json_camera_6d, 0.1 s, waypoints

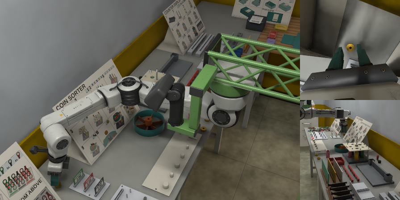R -369 305 1302, -20 77 61, -4 -62 78, 39. Base. Camera 1098, -1 -78 -62
{"arm": {"position": [-0.369, 0.305, 1.302], "rotation": [-0.978, -0.135, -0.157, -0.039, -0.625, 0.780], "gripper": 0.039}, "base": [0.000, 0.000, 0.000]}

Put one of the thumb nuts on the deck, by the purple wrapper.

{"arm": {"position": [-0.367, 0.320, 1.314], "rotation": [-0.978, -0.135, -0.157, -0.039, -0.625, 0.780], "gripper": 0.039}, "base": [0.000, 0.000, 0.000]}
